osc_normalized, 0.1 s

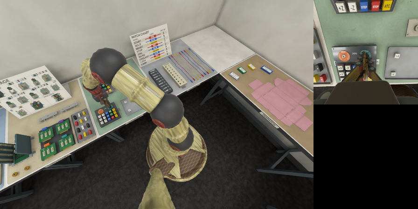R 599 217 69, -1 0 -100, -12 -99 0, 0. Camera 28 156 884, 35 -28 -89, -62 -79 1

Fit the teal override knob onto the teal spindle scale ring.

[0.011, -0.121, 0.029, 0.000, 0.000, 0.000, 0.53]
